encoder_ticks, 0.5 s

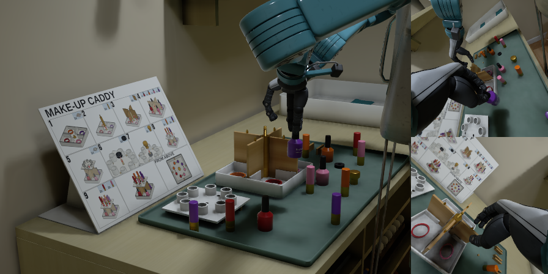R joints 70 25 -102 109 24 -78 95, 436 -52 172, 4 0 -100, 100 4 4, 28, tips 15 25 124, 24 69 126, 7 69 125. L joints 61 58 -91 132 46 -46 22, 317 125 204, 0 0 -100, -50 87 0, 8, tips 15 -34 124, 24 -58 126, 6 -57 125. Torso joints 468. Base. Camera -208 1301 562, 52 -80 -28, -84 -54 -2
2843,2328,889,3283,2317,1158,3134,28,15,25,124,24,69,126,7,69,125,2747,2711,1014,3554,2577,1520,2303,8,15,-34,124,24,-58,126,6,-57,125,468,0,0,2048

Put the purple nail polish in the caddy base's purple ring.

2783,2399,751,3407,2155,1305,3045,29,15,25,124,24,69,126,7,69,125,2868,2440,1061,3296,2737,1453,2263,0,16,-41,123,23,-54,125,6,-53,124,469,0,0,2048
